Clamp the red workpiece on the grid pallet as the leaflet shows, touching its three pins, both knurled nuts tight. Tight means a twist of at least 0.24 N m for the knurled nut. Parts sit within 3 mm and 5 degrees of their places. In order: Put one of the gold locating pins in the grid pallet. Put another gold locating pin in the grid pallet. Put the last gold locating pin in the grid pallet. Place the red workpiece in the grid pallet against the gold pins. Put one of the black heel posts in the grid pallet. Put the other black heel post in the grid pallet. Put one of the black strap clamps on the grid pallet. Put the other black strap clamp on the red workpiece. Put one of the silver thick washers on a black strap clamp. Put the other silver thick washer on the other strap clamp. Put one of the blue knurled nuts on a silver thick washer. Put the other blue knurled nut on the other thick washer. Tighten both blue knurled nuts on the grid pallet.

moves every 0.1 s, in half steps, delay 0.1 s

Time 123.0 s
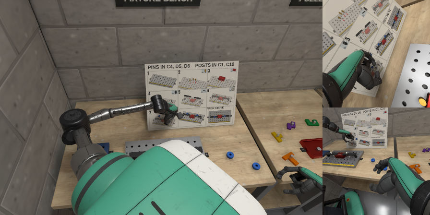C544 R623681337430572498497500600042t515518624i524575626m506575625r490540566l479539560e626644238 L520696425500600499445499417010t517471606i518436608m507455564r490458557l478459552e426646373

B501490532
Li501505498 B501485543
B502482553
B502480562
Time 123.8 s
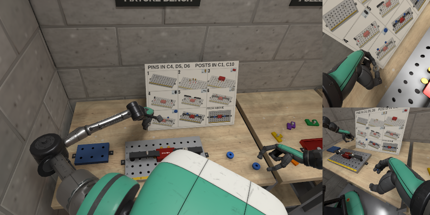C544 R611681363434572477467500594042t515518624i524575626m506575625r490540566l479539560e645644272 L486696415501600499473499404010t517471606i518436608m507455564r490458557l478459552e412646335

B503474581
B503474579
B503475575
B502477570
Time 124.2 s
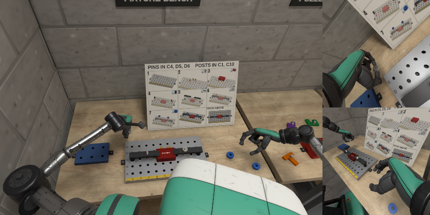C544 R597681380442572462446500584042t515518624i524575626m506575625r490540566l479539560e651644299 L464696402501600499496499400010t517471606i518436608m507455564r490458557l478459552e410646306

B502479563
B501482555
B501485545
B501489534
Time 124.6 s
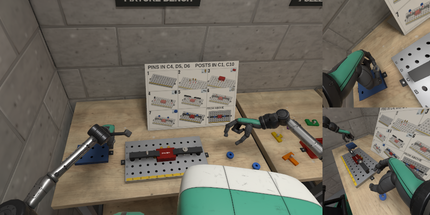C544 R584681390449572452432500573042t515518624i524575626m506575625r490540566l479539560e652644318 L449696388501600499513499401010t517471606i518436608m507455564r490458557l478459552e412646286

B501493523
B500497511
hold
hold
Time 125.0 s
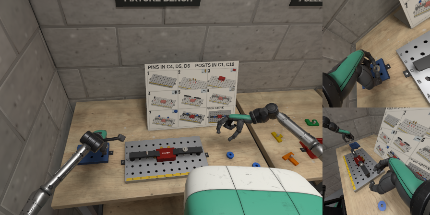C544 R580681393452572449428500569042t515518624i524575626m506575625r490540566l479539560e651644324 L445696383501600499519499402010t517471606i518436608m507455564r490458557l478459552e413646281

hold
hold
R510518496510500490500t500499500i500501500m500502500 L527498499500498500500
R520538489523500478500t500497500i500503500m500504500 L555498497
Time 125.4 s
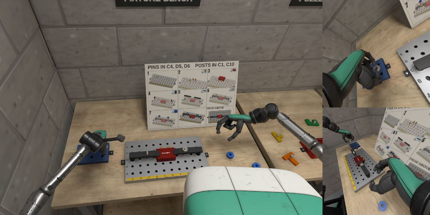C544 R580682393452572450428500569042t515518624i524575626m506575625r490540566l479539560e652644323 L445696383501600499519499402010t517471606i518436608m507455564r490458557l478459552e414646281

R533562480538500464500 L588498496500496500500
R543578475548498454500 L615498495499494501500
R544586474551498449500 L632498496500492503500
R542584477548498452500 L636498495500492503500e546538583
